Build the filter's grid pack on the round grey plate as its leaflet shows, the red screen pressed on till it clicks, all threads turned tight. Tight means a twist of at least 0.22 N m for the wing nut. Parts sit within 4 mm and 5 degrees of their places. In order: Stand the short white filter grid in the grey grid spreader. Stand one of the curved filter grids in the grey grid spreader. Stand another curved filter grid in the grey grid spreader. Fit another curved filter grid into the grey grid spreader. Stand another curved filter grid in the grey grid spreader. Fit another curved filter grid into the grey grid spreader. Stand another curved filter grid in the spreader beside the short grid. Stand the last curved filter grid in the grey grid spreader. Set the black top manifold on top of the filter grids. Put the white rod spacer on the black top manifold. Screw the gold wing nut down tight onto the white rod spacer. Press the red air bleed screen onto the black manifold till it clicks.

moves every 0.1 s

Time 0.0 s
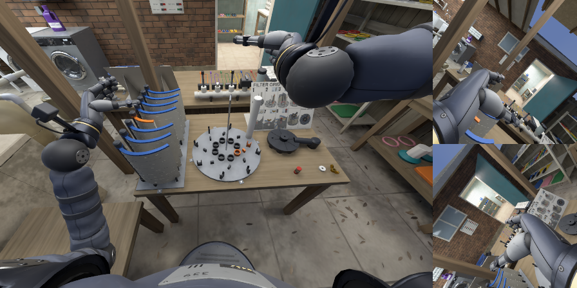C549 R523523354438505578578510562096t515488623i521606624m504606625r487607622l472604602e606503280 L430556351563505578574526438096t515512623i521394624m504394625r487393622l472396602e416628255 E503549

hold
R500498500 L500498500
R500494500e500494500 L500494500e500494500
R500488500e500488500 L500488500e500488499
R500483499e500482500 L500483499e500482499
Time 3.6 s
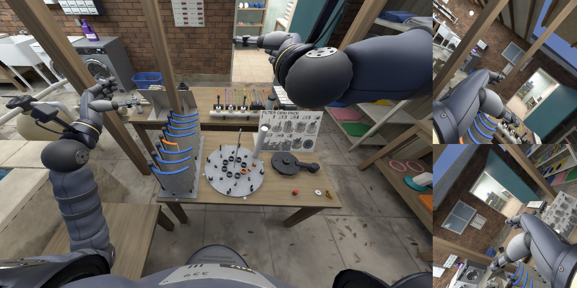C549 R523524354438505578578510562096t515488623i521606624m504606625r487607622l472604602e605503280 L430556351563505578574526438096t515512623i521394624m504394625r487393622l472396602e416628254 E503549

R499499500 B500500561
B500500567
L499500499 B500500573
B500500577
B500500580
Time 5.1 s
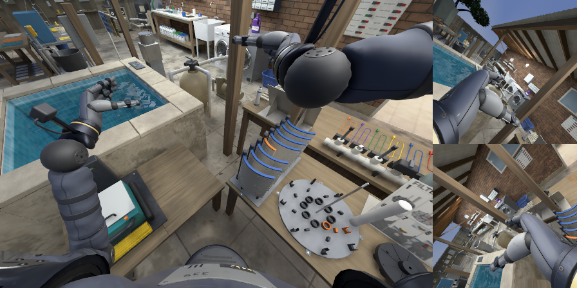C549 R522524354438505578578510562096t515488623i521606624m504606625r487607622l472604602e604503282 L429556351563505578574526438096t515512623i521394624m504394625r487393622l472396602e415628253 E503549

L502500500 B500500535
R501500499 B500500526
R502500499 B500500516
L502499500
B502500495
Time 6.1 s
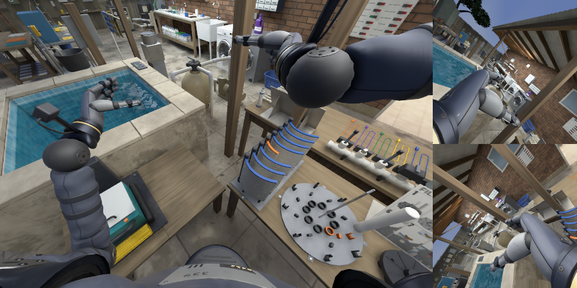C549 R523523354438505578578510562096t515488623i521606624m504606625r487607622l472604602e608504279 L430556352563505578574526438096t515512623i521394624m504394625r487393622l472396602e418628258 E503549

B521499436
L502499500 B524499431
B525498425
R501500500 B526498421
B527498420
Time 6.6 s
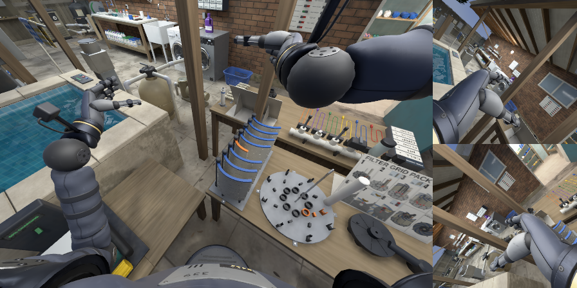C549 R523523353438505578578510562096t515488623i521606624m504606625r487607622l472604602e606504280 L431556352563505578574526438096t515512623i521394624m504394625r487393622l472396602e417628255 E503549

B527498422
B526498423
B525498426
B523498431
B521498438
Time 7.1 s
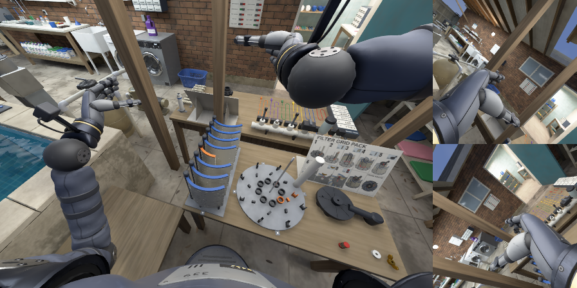C549 R523524353438505578578510562096t515488623i521606624m504606625r487607622l472604602e606504279 L430556352563505578574526438096t515512623i521394624m504394625r487393622l472396602e416628255 E503549

B518499446
B515499456
L498500498 B512499465
R498499498 B509499475
R498499499 B505499486
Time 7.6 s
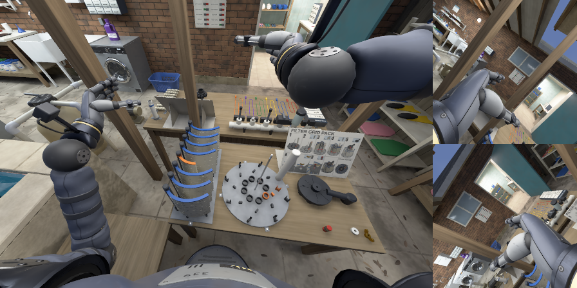C549 R523524353437505578578510562096t515488623i521606624m504606625r487607622l472604602e606504279 L430556352563506578574526438096t515512623i521394624m504394625r487393622l472396602e416628255 E503549

L498499498
R498500499
hold
hold
hold
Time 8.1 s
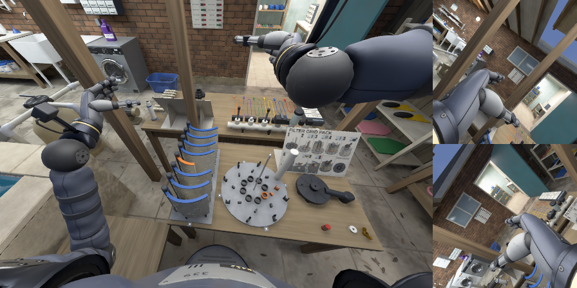C549 R523523354438505578578510562096t515488623i521606624m504606625r487607622l472604602e606504280 L430556352563505578574526438096t515512623i521394624m504394625r487393622l472396602e416628255 E503549

hold
B500500500
Ri501500500r500494501l500499500
Ri502500500m501500500r500467498l502482507
Rm502500500r502439474l505451500
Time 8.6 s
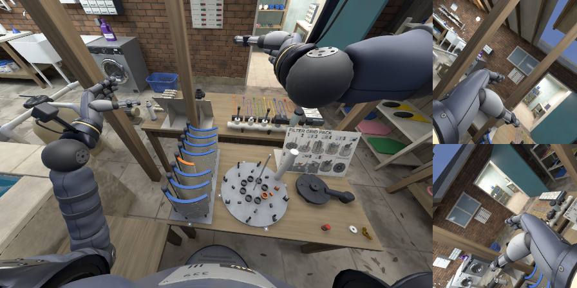C549 R523524354438505578578510562096t515488623i522605624m504606625r487602622l472603603e606504280 L430556351563505578574526438096t515512623i521394624m504394625r487393622l472396602e416628255 E503549

Ri502500500m502500500r502446453l507438474
Rr504471452l505458454
Rr502493474
Rr500499492l501500481
Rr500500495l501500493
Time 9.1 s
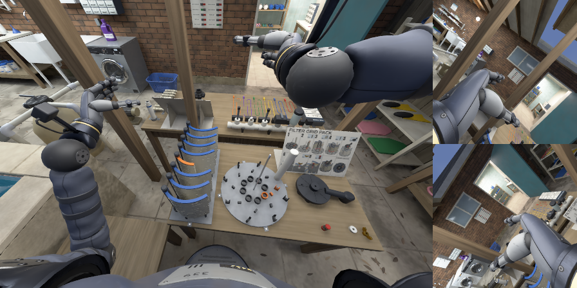C549 R523524354438505578578510562096t515488623i524605624m506606625r490540571l478539563e606504280 L430556351563505578574526438096t515512623i521394624m504394625r487393622l472396602e416628255 E503549

R499501499499500501500t500507501i500490501m500492500 L499501501500500501500
R498502499496500504500t500512501i500485501m500488500 L499504503499501505500
R496504498492499508500t500512501i500487500m500488500 L498509507498502509500
R494506497489499511500t500512500i500489500m500488500r500500499 L496513510497503513500
R494507496487499512500t500513500i500488500m500488500 L495516513496504516500
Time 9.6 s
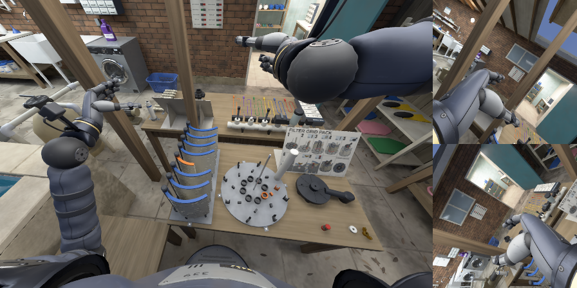C549 R522525353437506577576522561077t515500624i524590625m506594625r490540567l479539560e606504280 L429559354563513576570532436096t515512623i521394624m504394625r487393622l472396602e409625253 E503549

R493507496486499513500t500513500i500488500m500488500 L495517514496504517500
R493507496486499513500t500512500i500488500m500488500 L495517514496504518500
R494508496486499513500t500511500i500495500m500488500e502502500 L495517514496504518500
R494508497486499513500t500508500i500495500m500495500e503503500 L496518514495504518500
R494508496486499514500t500502500i500497500m500495500e503505501 L496517514495504518500
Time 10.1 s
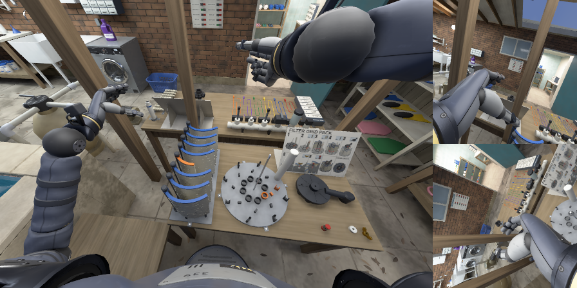C549 R518530351433510574565557551039t515520624i524574625m506574625r490540566l479539560e607506281 L426570362560542569550547428096t515512623i521394624m504394625r487393622l472396602e392615252 E503549

R493509496486499513500t500502500e504506502 L496517514496504518500
R494508497486499513500t501510498i499494499m500493498r500501499l500500499e504507502 L496518514496504518500
R494508497486499513500t500502500i500499500m500499500r500501500l500501500e505508502 L496518513496504517500
R494507496487498513500i500501500e505508502 L495517512496504518500
R494508496487498513500l500500501 L495517511496504518500
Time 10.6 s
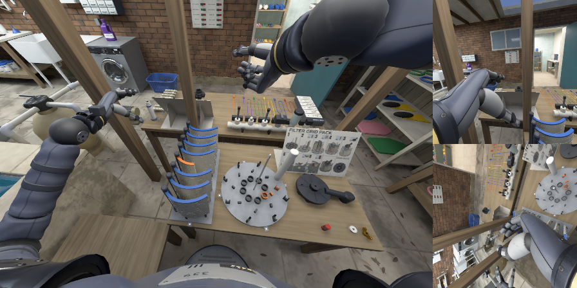C549 R514534348429511570546582534031t515524624i524570625m506570625r490541566l479539559e609510282 L424581369546565560527554420096t515512623i521394624m504394625r487393622l472396602e381603255 E503549

R494508496486499514500 L494517510497504518500
R494509496486499514500 L492519509497504518500
R493508496486499513500 L490519508497504518500
R493509496486499513500 L490518506498504518500
R493508497487499513500 L489519504498505518500
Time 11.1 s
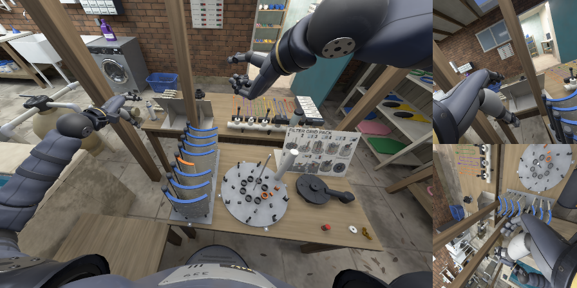C549 R510539346425511566523597511034t515522624i524571625m506571625r490541566l479539560e612516284 L418592373526581553502555416096t515512623i521394624m504394625r487393622l472396602e375593258 E503549

R494508497487499513500 L487519502498505518500
R494507496486499513500 L486519501499504518500
R493507496486500513500 L486519500499504518500
R493507497486501513500e502510503 L485519499499505517500
R493507497486501513500e502510503 L485516498499504515500
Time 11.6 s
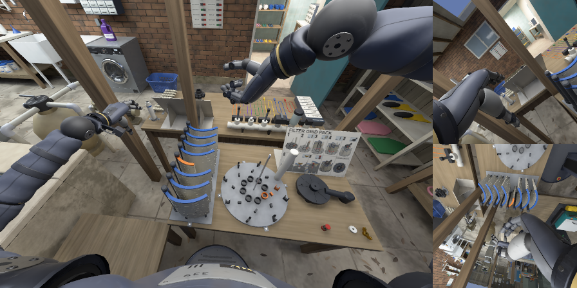C549 R506543344423509563499599485034t515522624i524571625m506571625r490541566l479539560e613522286 L410602373502587550477549416096t515512623i521394624m504394625r487393622l472396602e370586257 E503549

R492507497486501513500e502511504 L489512497500503511500
R492506497486502513500 L494507498500502507500
R493506498486503513500 L497504499
R493506498486503513500 L499501500500500501500
R493505498486503512500
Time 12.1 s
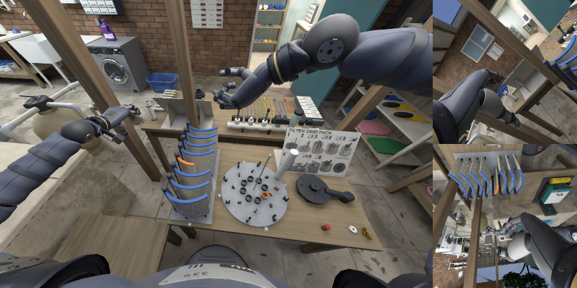C549 R502546343424507565474588460034t515522624i524571625m506571625r490541566l479539560e614528289 L406606373493587550468545417096t515512623i521394624m504394625r487393622l472396602e369584256 E503549

R493505498486504512500
R492505498486504512500
R492504498486504512500
R492504499486505512500
R492504499485505511500
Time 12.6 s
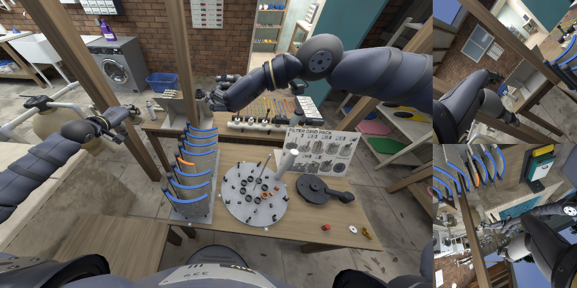C549 R498549342428508569453567442034t515522624i524571625m506571625r490541566l479539560e614534291 L406606373493587550469545417096t515512623i521394624m504394625r487393622l472396602e369584256 E503549

R492504499485505511500
R492504500486505512500
R492505500486505512500
R493505500486505511500
R493505501486506511500
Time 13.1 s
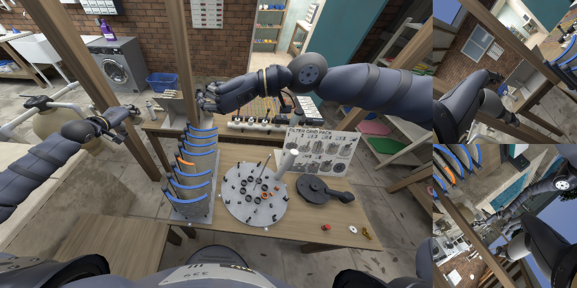C549 R494551343432513573436538433034t515522624i524571625m506571625r490541566l479539560e613538293 L406606373493587550469545417096t515512623i521394624m504394625r487393622l472396602e369584256 E503549

R492505501486506511500
R492505501486506511500
R493505502486507511500
R493505503486507511500
R494504502488505509500
